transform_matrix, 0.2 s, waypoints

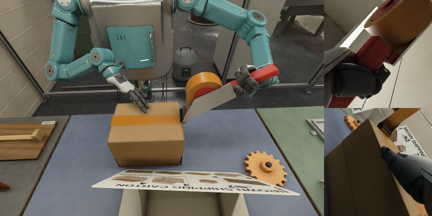R 367 -4 151, 28 6 -96, 66 72 24, 30, tips 55 104 74, 26 144 97, 4 154 102. L 531 358 349, 96 -25 11, 27 77 -59, 0, tips 40 -73 96, 19 -30 76, 5 -41 83. Base. Camera 839 125 616, -70 0 -71, 2 100 -2
right matrix: -0.700 0.657 0.280 0.367 0.696 0.715 0.061 -0.004 -0.160 0.238 -0.958 0.151; gripper: 0.030; thumb: 0.055 0.104 0.074; index: 0.026 0.144 0.097; middle: 0.004 0.154 0.102
left matrix: -0.059 0.266 0.962 0.531 -0.594 0.765 -0.248 0.358 -0.802 -0.586 0.113 0.349; gripper: 0.000; thumb: 0.040 -0.073 0.096; index: 0.019 -0.030 0.076; middle: 0.005 -0.041 0.083
base: 0.000 0.000 0.000

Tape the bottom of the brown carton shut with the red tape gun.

right matrix: -0.697 0.672 0.248 0.367 0.698 0.716 0.021 -0.007 -0.163 0.188 -0.968 0.142; gripper: 0.015; thumb: 0.056 0.104 0.073; index: 0.029 0.135 0.106; middle: 0.004 0.151 0.105
left matrix: -0.030 0.272 0.962 0.531 -0.665 0.713 -0.222 0.367 -0.747 -0.646 0.159 0.324; thumb: 0.035 -0.087 0.082; index: 0.018 -0.029 0.069; middle: 0.005 -0.042 0.083
